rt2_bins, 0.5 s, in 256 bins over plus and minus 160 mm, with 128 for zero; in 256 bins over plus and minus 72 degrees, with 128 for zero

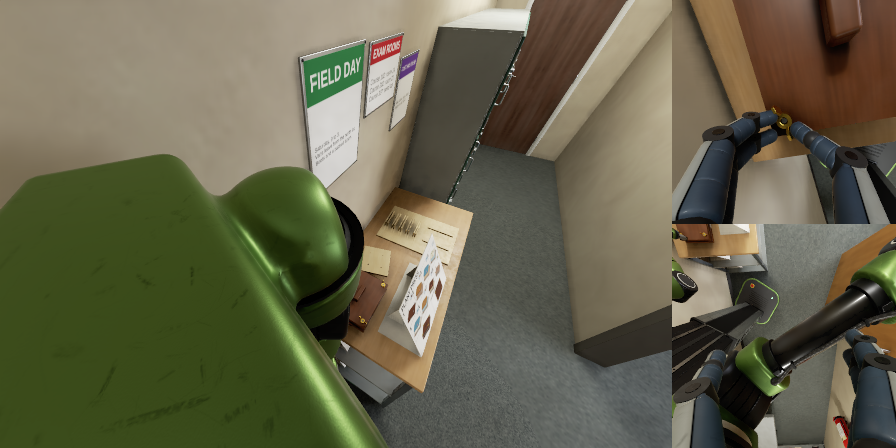R 236 -246 1627, 1 0 -100, 60 -80 1, 126, tips 0 -75 146, 12 74 147, -12 74 147. L 233 473 880, 7 22 -97, 20 -96 -20, 13, tips 0 16 145, 12 -16 147, -12 -14 147. Base. Head 66 46. Camera 66 73 1827, 28 64 -72, 91 -41 0

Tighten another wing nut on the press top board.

0 128 128 128 128 128 128 0 128 128 128 128 128 128 128 128 128 128 130 128 130 131 102 234 128 128 129 128 129 128 128 128 128 128 128 128 128 128
